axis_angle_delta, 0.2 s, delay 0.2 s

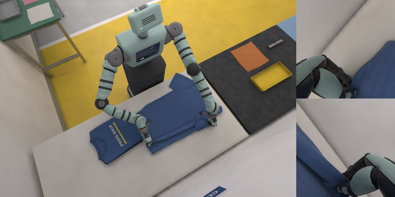R 630 -281 854, 50 -14 -86, 86 0 50, 0, tips 10 31 105, 18 39 104, 3 39 105. L 714 204 833, -5 0 -100, -100 0 5, 0, tips 13 -25 104, 18 -38 104, 3 -36 104. Base. Camera 727 -314 2051, -33 15 -93, 47 88 -3

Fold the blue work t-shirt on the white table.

right position: 0.1 0.0 -0.1; rotation: -0.32 0.92 -0.25 0.1; thumb: 0.7 3.3 -1.7; index: -0.4 -2.0 -1.2; middle: 0.2 -1.1 -0.6
left position: 0.3 0.2 0.1; rotation: -0.30 -0.95 0.00 1.0; thumb: 0.4 -3.1 -1.3; index: -0.3 1.9 -1.1; middle: 0.2 0.8 -0.5
base: 0.0 0.0 0.0
